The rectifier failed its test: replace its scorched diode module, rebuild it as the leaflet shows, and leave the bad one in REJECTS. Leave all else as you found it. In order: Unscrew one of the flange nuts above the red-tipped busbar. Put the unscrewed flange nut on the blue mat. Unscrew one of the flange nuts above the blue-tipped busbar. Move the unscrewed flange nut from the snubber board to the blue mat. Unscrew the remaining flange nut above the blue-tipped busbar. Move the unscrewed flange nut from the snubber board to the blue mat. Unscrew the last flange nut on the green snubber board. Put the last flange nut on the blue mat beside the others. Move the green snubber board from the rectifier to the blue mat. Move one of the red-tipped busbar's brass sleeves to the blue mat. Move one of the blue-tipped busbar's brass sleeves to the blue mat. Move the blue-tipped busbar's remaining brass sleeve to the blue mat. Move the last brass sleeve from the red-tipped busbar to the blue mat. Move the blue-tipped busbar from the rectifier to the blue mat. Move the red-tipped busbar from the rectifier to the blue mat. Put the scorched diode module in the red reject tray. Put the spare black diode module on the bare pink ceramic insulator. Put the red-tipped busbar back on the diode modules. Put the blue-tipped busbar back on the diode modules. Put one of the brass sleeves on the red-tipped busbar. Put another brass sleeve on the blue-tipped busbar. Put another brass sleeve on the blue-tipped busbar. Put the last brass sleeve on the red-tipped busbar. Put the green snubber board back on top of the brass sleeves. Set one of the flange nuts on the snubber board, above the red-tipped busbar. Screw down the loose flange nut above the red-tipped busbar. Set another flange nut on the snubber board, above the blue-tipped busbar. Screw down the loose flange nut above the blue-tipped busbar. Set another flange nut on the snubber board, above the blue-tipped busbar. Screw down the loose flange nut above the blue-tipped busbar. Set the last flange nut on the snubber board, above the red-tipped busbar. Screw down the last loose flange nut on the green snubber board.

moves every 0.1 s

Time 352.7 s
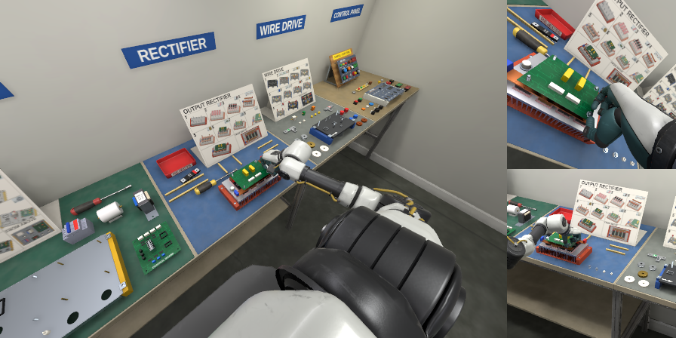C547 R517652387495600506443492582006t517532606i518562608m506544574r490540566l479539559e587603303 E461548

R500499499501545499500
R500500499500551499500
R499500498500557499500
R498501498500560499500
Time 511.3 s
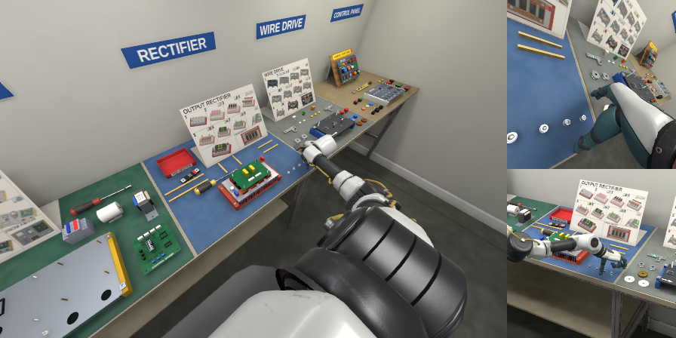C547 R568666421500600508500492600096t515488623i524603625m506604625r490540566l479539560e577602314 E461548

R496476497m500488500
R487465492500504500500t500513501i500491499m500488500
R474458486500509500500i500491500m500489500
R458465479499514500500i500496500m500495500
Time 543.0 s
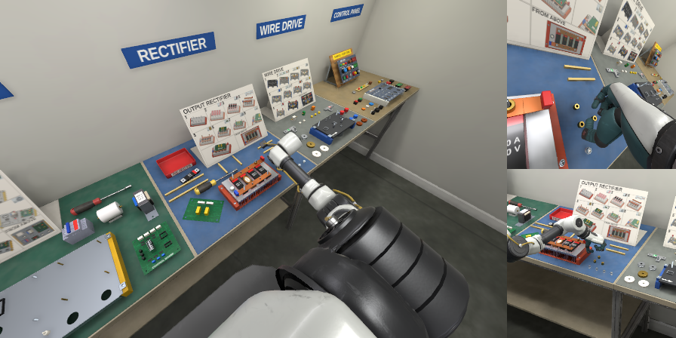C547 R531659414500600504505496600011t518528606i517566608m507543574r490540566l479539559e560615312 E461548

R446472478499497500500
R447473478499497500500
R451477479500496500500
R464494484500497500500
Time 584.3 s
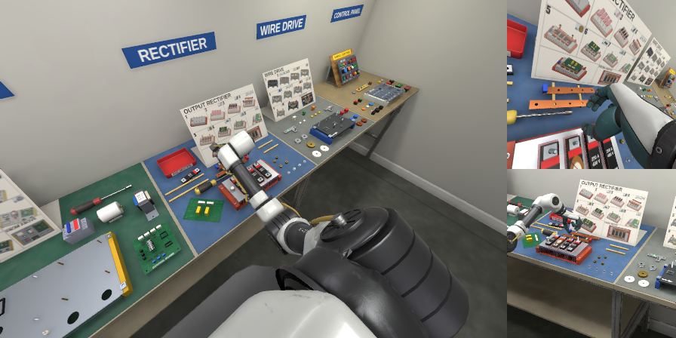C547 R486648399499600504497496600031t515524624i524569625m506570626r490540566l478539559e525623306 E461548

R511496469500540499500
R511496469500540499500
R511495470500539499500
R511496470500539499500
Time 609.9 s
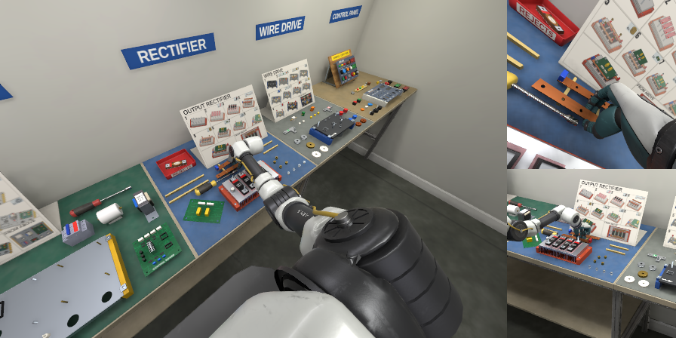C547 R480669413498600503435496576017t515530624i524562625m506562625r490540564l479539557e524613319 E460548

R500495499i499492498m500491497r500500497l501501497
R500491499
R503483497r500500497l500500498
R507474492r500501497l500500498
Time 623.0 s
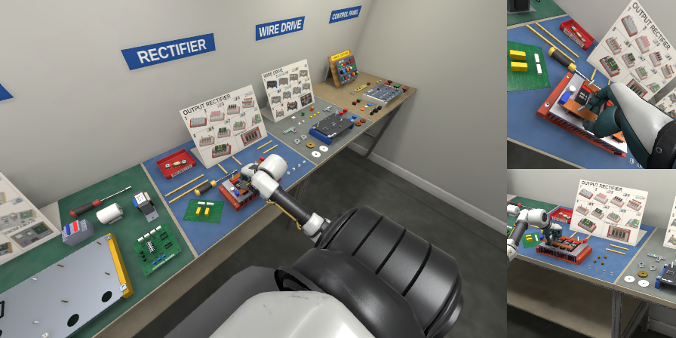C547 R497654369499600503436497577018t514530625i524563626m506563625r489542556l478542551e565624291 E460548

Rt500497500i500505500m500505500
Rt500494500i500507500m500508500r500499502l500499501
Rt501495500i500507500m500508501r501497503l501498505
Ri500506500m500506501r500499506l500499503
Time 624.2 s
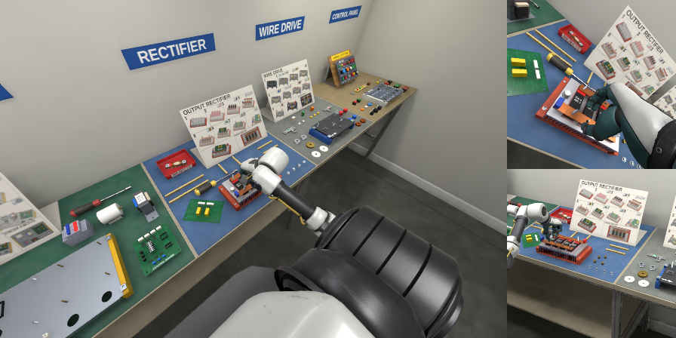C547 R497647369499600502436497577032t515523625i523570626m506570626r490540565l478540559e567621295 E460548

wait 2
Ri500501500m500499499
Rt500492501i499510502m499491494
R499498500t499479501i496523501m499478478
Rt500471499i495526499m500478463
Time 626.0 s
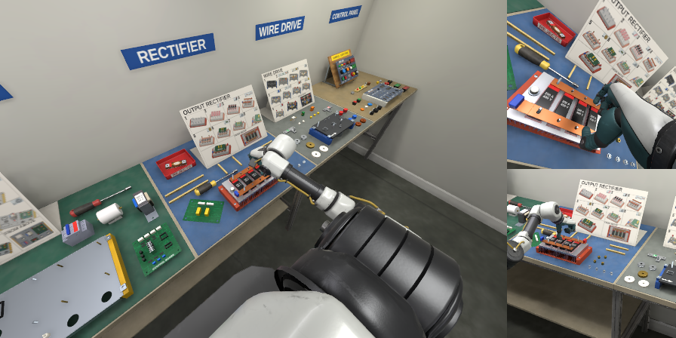C547 R507645386499600503443497582031t516515609i516579610m506544574r490540566l479539559e575611306 E460548

R519494534500506500500t501510497i502489497
R520494534501505500500t501510499i501489499
R520494534501505500500t500500499i500499499
R520493534501506500500t500498500i500497500
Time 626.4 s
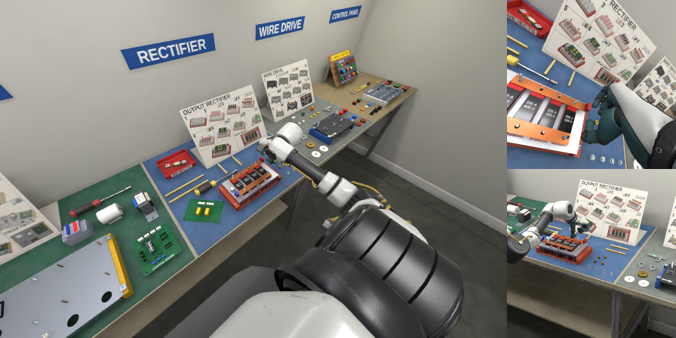C547 R515643401499600503450497587016t517525606i517568607m506544574r490540566l479539559e574605313 E460548

R520493534501506500500t500499501i500499500
R520494534501506500500t500501500i501494499m500500498r500501498l500500499
R520495534500506500500t500504500i500498500m500500501r500501500l500500501
R520499533500506500500t500502499m500500501l501500500
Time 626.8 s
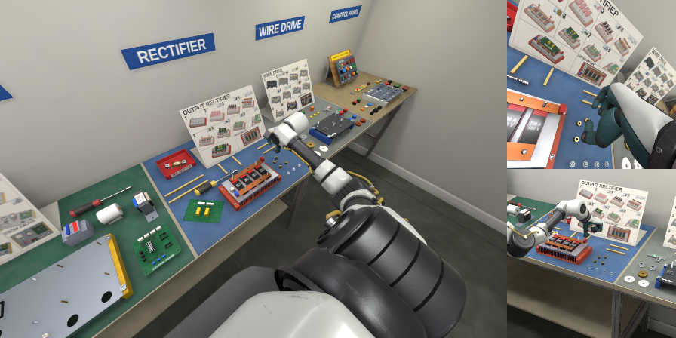C547 R524641416498600503458497591015t517525606i518565607m506543573r490541565l479539559e569603320 E460548

R519506532501505499500t501506499i501496499m500500499r500500499l500500499
R516517527501504499500t500501500i500499500m500501500r500499500l501500500
R512527520501503500500t500503499i500496499m500500499r500500499l500500499
R507534512501503500500t500500501i499502501m500500501r500500501l500500501
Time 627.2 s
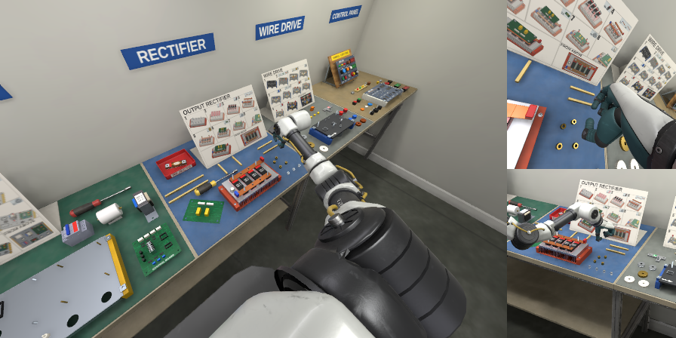C547 R531648428498600503463497593010t517528606i518563607m506544573r490540565l479539559e558603325 E460548

R503538505
R500539500
R500539498i500501500
R500532498
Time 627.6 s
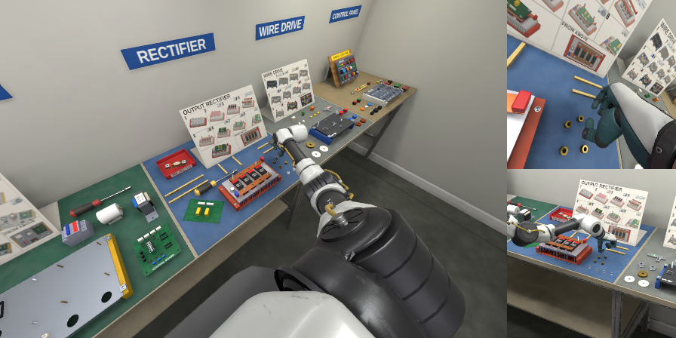C547 R532664429499600503465497594011t517529607i517565608m506544574r490540566l479539560e550605326 E460548

R499522498
R499511498
hold
hold
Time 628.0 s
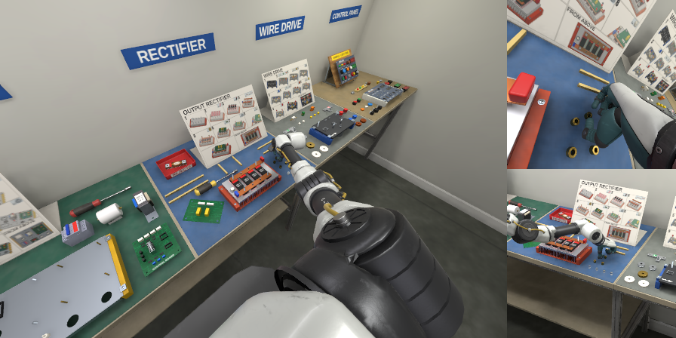C547 R532671429499600503465496594011t517529607i518565608m506544574r490540566l479539560e546605327 E460548

hold
hold
hold
R501497497
hold
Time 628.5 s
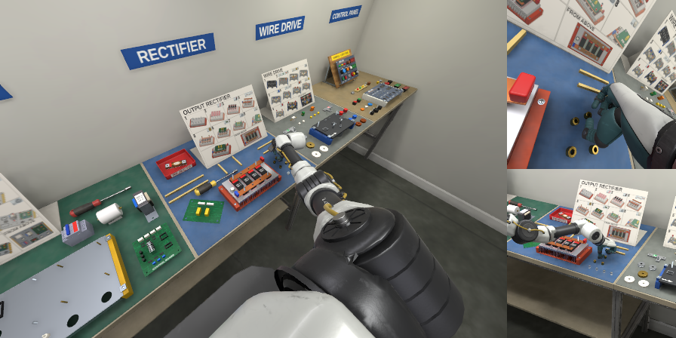C547 R532671429499600504465496594011t517529607i518565608m506544574r490540566l479539560e546605327 E460548

hold
R500497498
hold
R500498498
R499504498
R499510498
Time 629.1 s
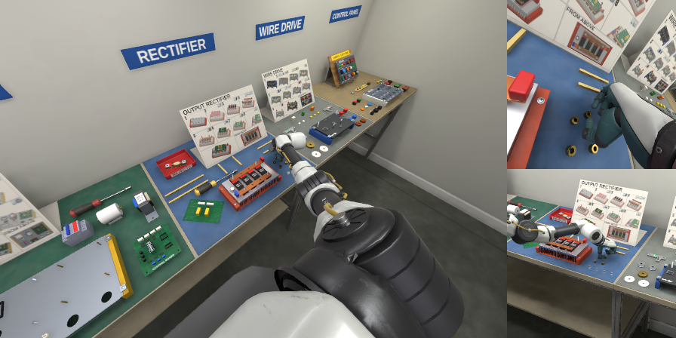C547 R532672429499600504465496594011t517529607i518565608m506544574r490540566l479539560e546605327 E460548

R499508498
hold
hold
hold
Rt500505500i500495500
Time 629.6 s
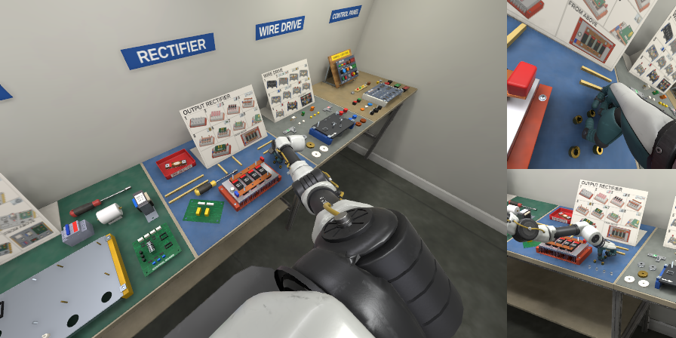C547 R532674429499600504465496594011t517529607i518565608m506544574r490540566l479539560e544605328 E460548

hold
Ri500495500
Ri500495500
Rt500501500i500495500
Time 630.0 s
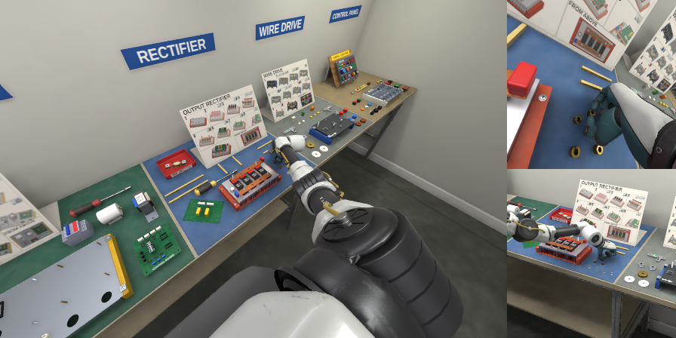C547 R532674429499600504465496594003t517533607i518559608m506543574r490540566l479539560e544605328 E460548

Rt500497499i500499499
Rt501500498i501498498m500500499r500500499l500500499
Rt501504497i501496497m500500497r500500497l501500497
R500496498i501495498
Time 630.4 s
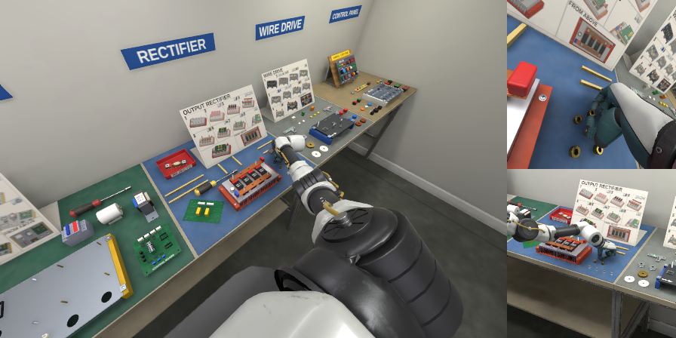C547 R532674429499600504465496594003t518533605i519558607m506544572r490540564l479539558e544605328 E460548

R500491498m500500497r500500497l501501497
R499482498t500505499i501494498m500500497r500500497l501500498
R498471496m500500497l500500498
R492464490500503500500t500505498i501493497m500500497r500500497l500500498
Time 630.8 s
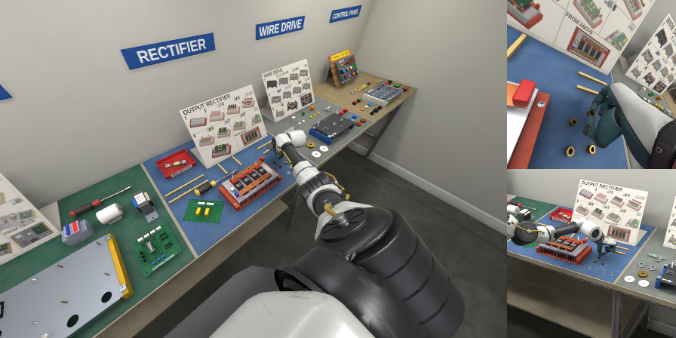C547 R532666429499600504465496594002t518534606i519558608m506544568r490540561l479540555e548606326 E460548

R483463481499506500500m500500497l500500498
R475465474499509500500
R467468467500512500500m500500497r500501498l500501498
R459472461500514500500
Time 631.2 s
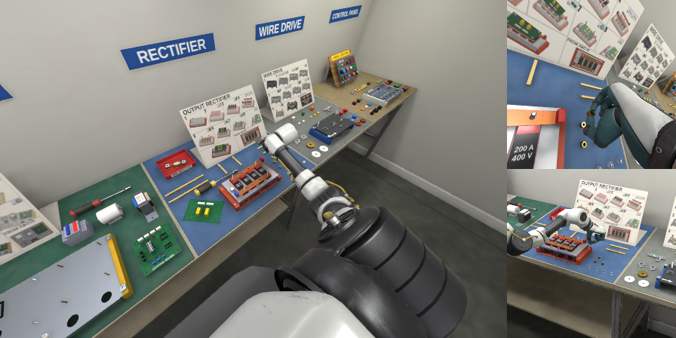C547 R520653417500600504479496598002t518534606i519557608m506544565r490541558l479540553e555611318 E460548

R456474458500515500500
R458476460499514500500m500501499r500501498l500501499
R469490470499511500500
R481504482499507500500
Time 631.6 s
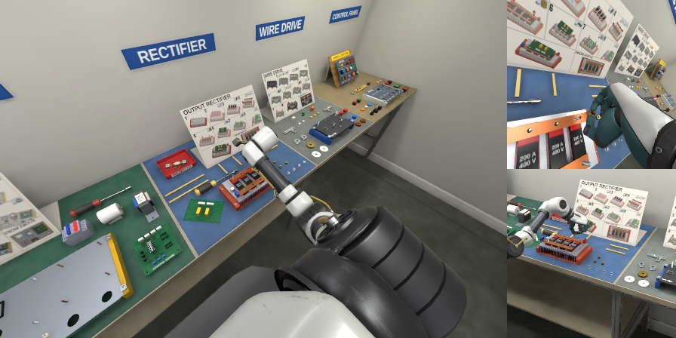C547 R506647404500600504497496600002t518534606i519557608m506545563r490542556l478542551e547620310 E460548

R491510492m500501499r499502499
R497508497
hold
R499500498
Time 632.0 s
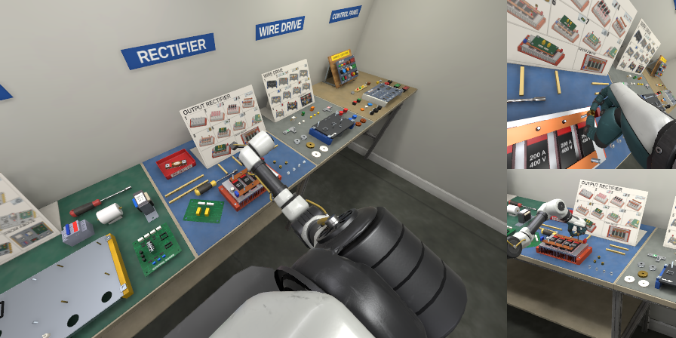C547 R505650402500600503499497600003t518534606i519557608m506545562r490543556l478542551e544622308 E460548

hold
hold
hold
hold
R499499500
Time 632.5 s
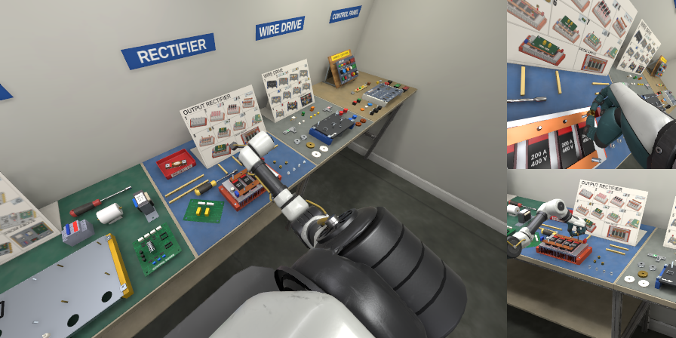C547 R505650402500600503498497600003t518534606i519557608m506545562r490543556l478542551e543622308 E460548

hold
R499499500
hold
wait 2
R501501498
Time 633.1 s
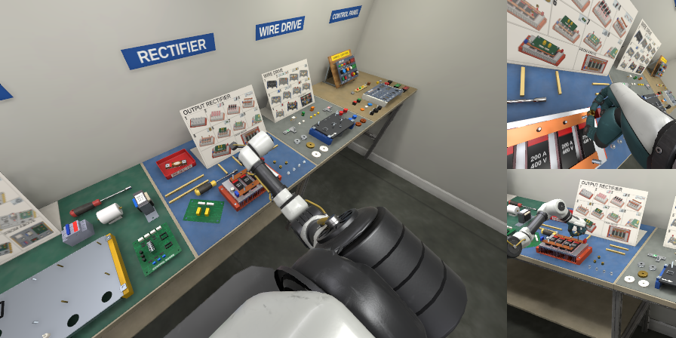C547 R504650403500600503498497600003t518534606i519557608m506545562r490543556l478542551e543622308 E460548

R502505498
R502508499
R501510499
R500512499
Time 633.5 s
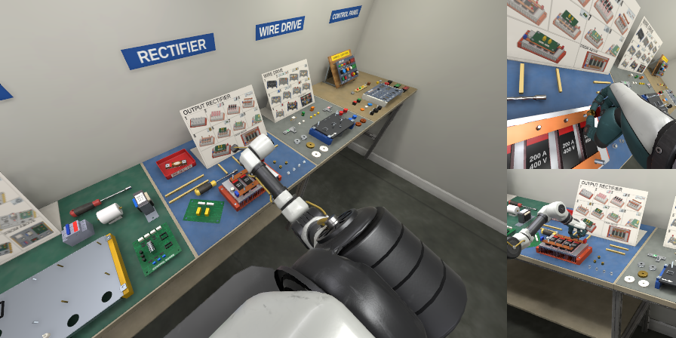C547 R505654402500600503498497600003t518534606i519557608m506545562r490543556l478542551e543623307 E460548

R500512499
R500507499
hold
hold
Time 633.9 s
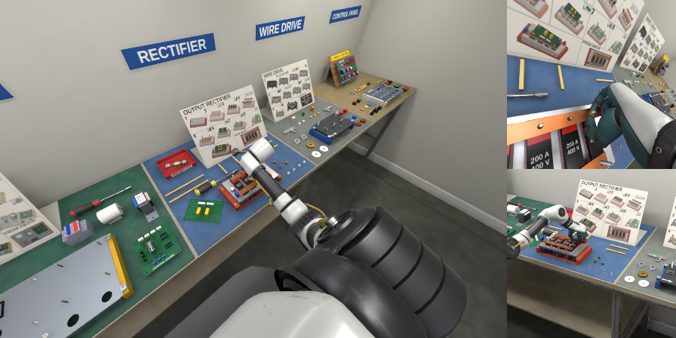C547 R505657403500600503498497600003t518534606i519557608m506545562r490543556l478542551e543623306 E460548

Rt500503499i500497499
Rt500499500i500499500
Rt500497501i500502500
Rt500496501i500504500
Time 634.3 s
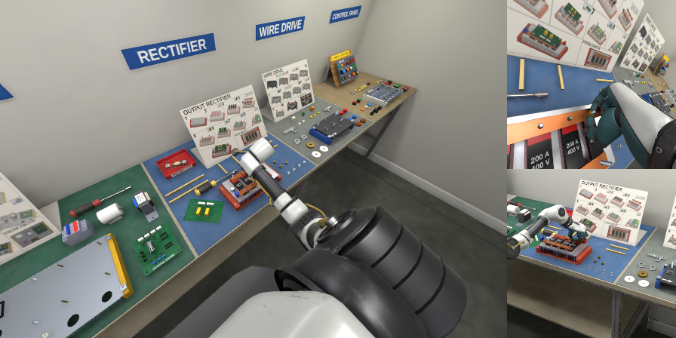C547 R505657402500600503498497600005t518532606i518558608m506545562r490543556l478542551e543623306 E460548

Rt500494500i499508499m500499503r500499502l500499502
Rt500494500m500498507r501496503l500498504
Ri499504500m500499509r500499505l500499502
Rt500501500r500499503l501499505
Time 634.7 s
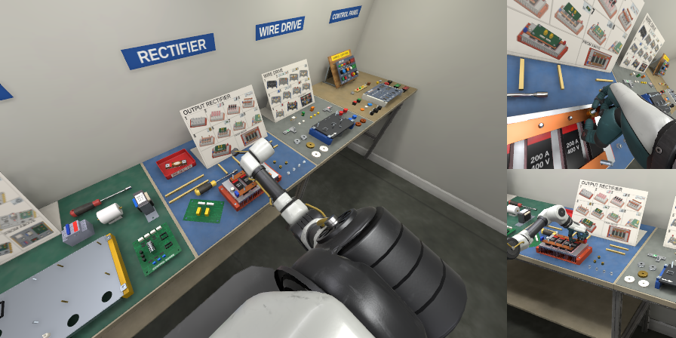C547 R505657402500600503498497600014t518526607i517566607m506543569r490540559l478540554e543623306 E460548

R499492499m500501507r500501505
R499482499i500499500m500501506l501499504
R506476502m500500504r500501503l500500502
R517480507500501500500m500499500r500500502
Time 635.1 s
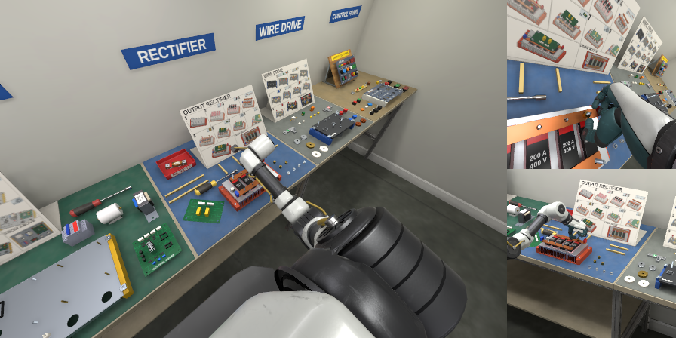C547 R506652403500600503499497600012t518528607i517566608m506544576r490541564l479539559e545622307 E460548

R530493512500502500500m500500498l500500501
R540507517500503500500r500499501
R547516519500503500500r500499501
R549518520501503500500
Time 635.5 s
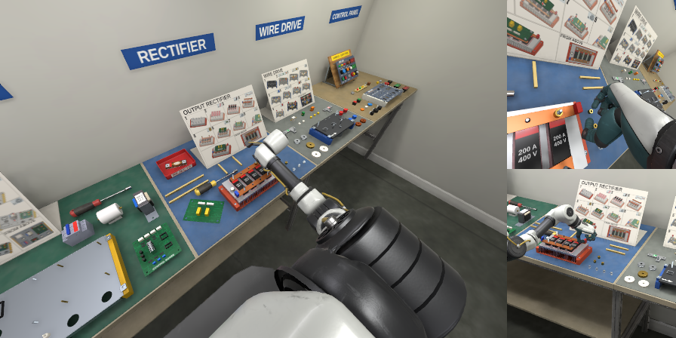C547 R521654410501600503502497600011t518528607i517565608m506544574r490541566l478539560e556616312 E460548

R548518520501503500500
R547518519501503500500
R541520516500503500500
R529523511
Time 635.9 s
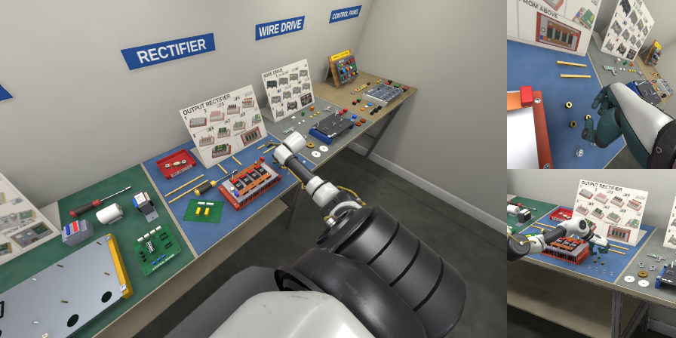C547 R541663418500600503506497600012t518528607i517565608m506544574r490540566l478539560e563611315 E460548

R514522506501501500500
R504518501
R500511499
hold
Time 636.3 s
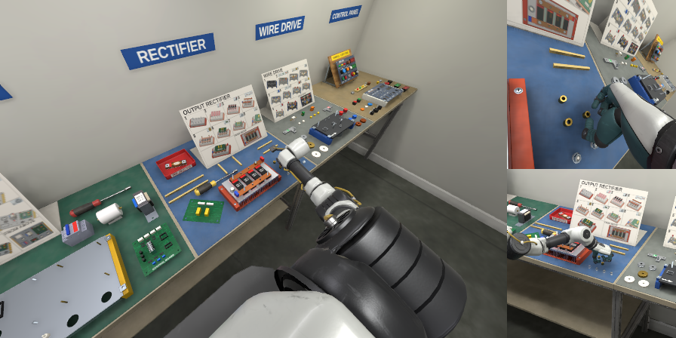C547 R545671420500600503507497600012t518528607i517565608m506544574r490540566l478539560e560612315 E460548

hold
hold
R499506499
R498511499
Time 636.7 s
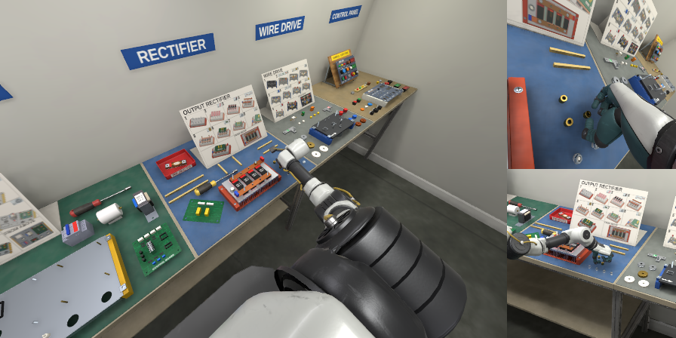C547 R545672420500600504507496600012t518528607i517565608m506544574r490540566l478539560e559613315 E460548

R498508499
hold
hold
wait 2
Rt500505500i501495500
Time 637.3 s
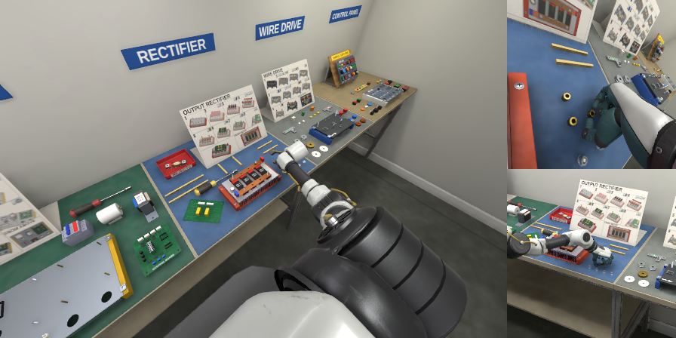C547 R544675420500600504507496600012t518528607i517565608m506544574r490540566l478539560e557613315 E460548

hold
Ri501495500
Rt500502500i500495500
Ri500495500
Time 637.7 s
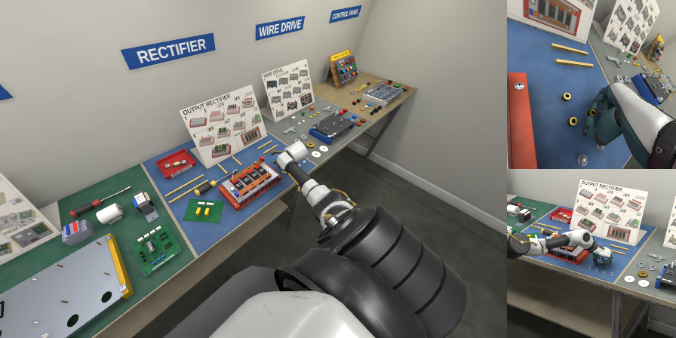C547 R544675420500600504507496600004t518533607i518560608m506544574r490540566l478539560e557613315 E460548

Rt500498499i500499499
Rt500501498i500498498m500500499r500500499l501500499
Rt501504497i501497497m500500497r500500497l501500497
Rt501505498i501496498
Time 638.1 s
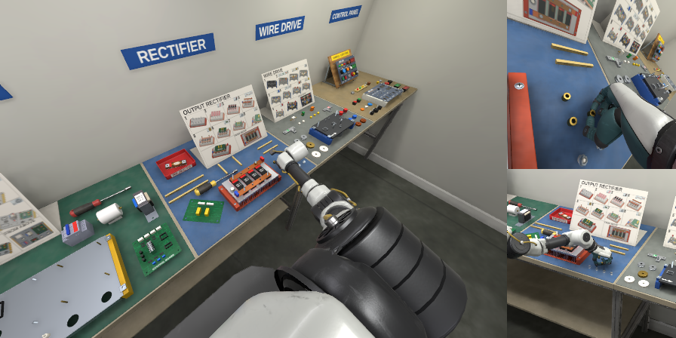C547 R544675420500600504507496600003t518533605i518558607m506544573r490540565l479539558e557613315 E460548

R499494499t500505498i501494498m500500497r500500497l501500497
R499488498m500500497r500500497l501500497
R495478493t500505498m500500497r500500497
R490471486m500500497r500500497l500500498
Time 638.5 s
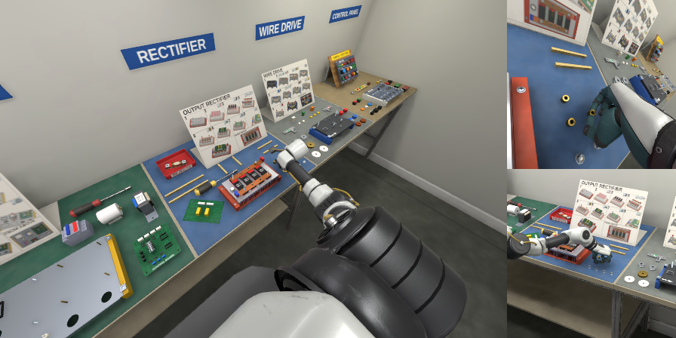C547 R544670419500600504507496600002t518534606i518558608m506544569r490540561l480539555e560613314 E460548

R479467474500498500500m500500497r500500497l500500498
R469467462500497500500
R464467454499496500500m500500497r499501498l500501498
R463467453499496500500
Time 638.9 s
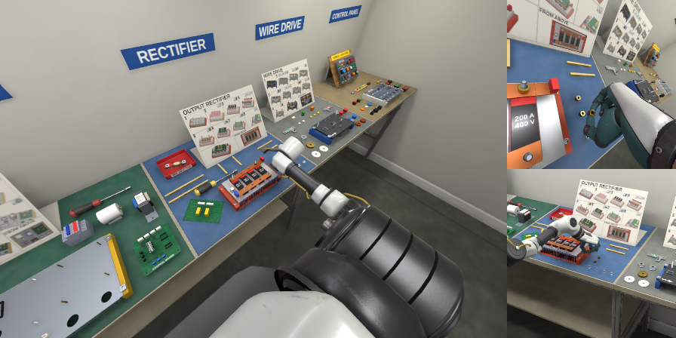C547 R533657405500600504504496600002t518534606i518558608m507544565r490540558l479540552e570613307 E460548

R463468455499497500500
R465471458499497500500m500501498r500501499l500501499
R473486469
R483502481499498500500
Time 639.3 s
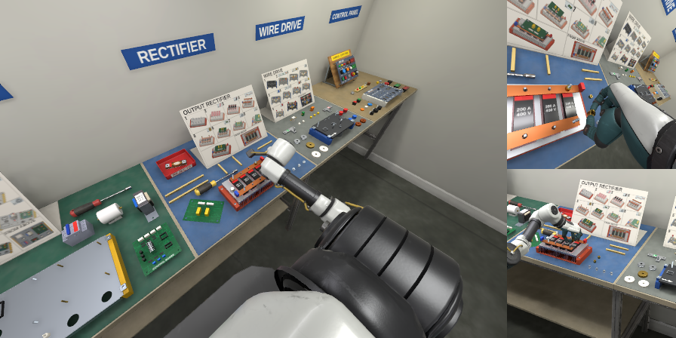C547 R520647389500600504500496600003t518534606i518558608m507545563r490541557l478541551e571616302 E460548

R491508491r500502499l500501500
R497506497
hold
hold
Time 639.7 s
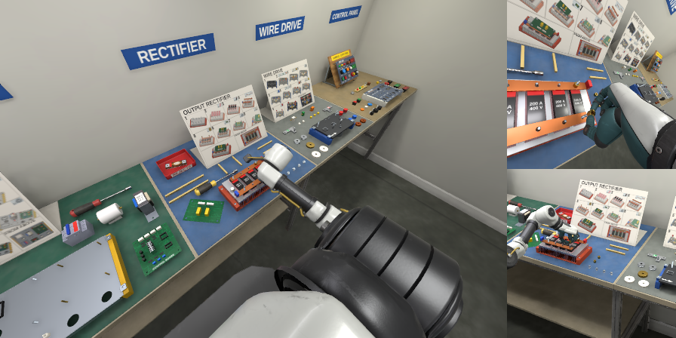C547 R518650387500600504499496600003t518534606i518558608m507545562r490543556l478542551e568619299 E460548

R499499499
hold
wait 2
R499502500
R498505500
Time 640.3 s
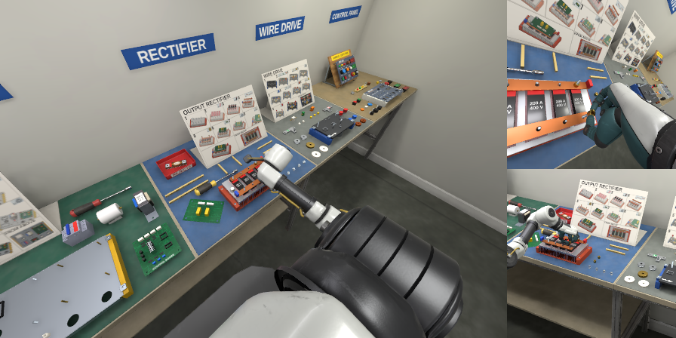C547 R518651387500600503499497600003t518534606i518558608m507545562r490543556l478542551e568619299 E460548

R498508500
R499510499
R499512499
R499512499
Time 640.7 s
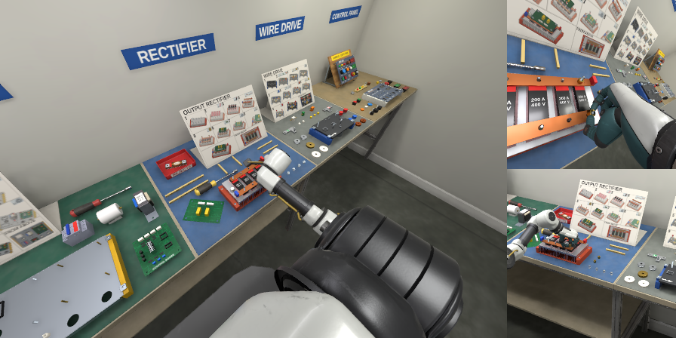C547 R518656387500600503499497600003t518534606i518558608m507545562r490543556l478542551e566621297 E460548

R499506500
hold
R499499499
hold
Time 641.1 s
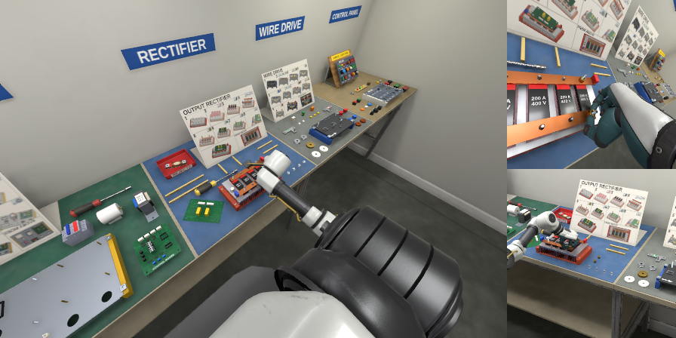C547 R518657387500600503499497600003t518534606i518558608m507545562r490543556l478542551e566622296 E460548

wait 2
Rt500502499i501497498
Rt499500500i500499500
Rt500498501i500502500
Rt500495501i499504500
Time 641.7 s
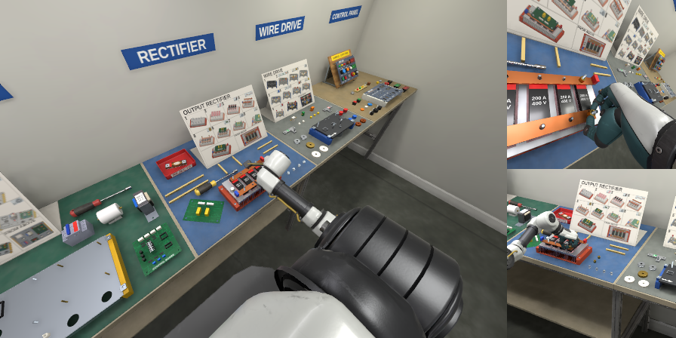C547 R518657387500600503499497600004t517533606i518559608m507545562r490543556l478542551e566622296 E460548

Rt500493500i499507500m500499503r500499502l500499501
Rt500495500i499506500m500499506r500497503l500500503
Rt500498500r500499505l500499503
Rt500501500i500501500m500500506r500499503l501498506
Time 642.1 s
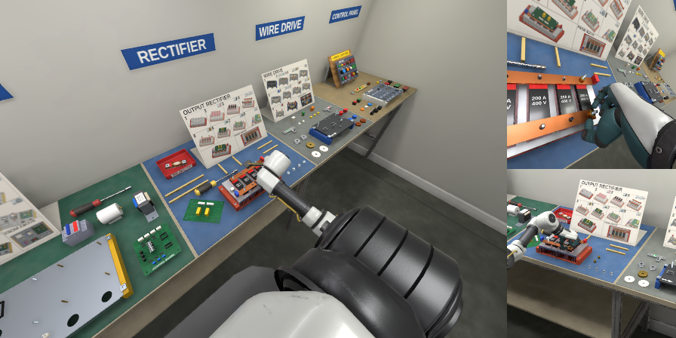C547 R518657387500600503499497600013t517527607i517566608m507544568r490541559l478541554e565622296 E460548

R499492500m500500506r500500502
R499481500r500500502l500500503
R503476505500498500500r500500502l500500502
R510479513500494500500m500500501r500500502
